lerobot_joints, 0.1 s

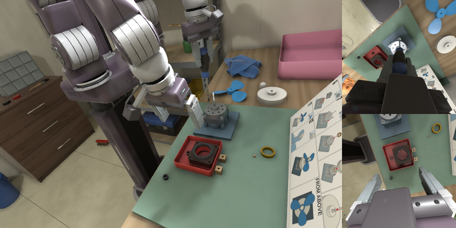R joints 18 8 39 103 26 36 -124, 379 -232 213, 3 26 -97, 99 -10 1, 94. L joints -31 6 34 96 0 44 163, 371 4 267, 0 0 -100, 74 67 0, 29. Torso joints 804. Base. Camera 584 -545 497, -49 66 -57, 87 43 -24
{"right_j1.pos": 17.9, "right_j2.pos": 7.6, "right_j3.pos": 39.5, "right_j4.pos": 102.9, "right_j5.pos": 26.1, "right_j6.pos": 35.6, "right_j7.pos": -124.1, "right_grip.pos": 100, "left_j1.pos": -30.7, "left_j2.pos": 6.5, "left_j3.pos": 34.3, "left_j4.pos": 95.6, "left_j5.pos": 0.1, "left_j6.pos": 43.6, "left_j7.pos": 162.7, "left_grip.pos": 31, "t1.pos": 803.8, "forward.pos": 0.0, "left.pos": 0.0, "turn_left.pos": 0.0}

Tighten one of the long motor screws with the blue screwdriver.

{"right_j1.pos": 17.8, "right_j2.pos": 7.6, "right_j3.pos": 39.5, "right_j4.pos": 102.9, "right_j5.pos": 26.1, "right_j6.pos": 35.6, "right_j7.pos": -124.1, "right_grip.pos": 100, "left_j1.pos": -30.7, "left_j2.pos": 6.5, "left_j3.pos": 34.3, "left_j4.pos": 95.6, "left_j5.pos": 0.1, "left_j6.pos": 43.7, "left_j7.pos": 162.7, "left_grip.pos": 0, "t1.pos": 803.8, "forward.pos": 0.0, "left.pos": 0.2, "turn_left.pos": 0.0}
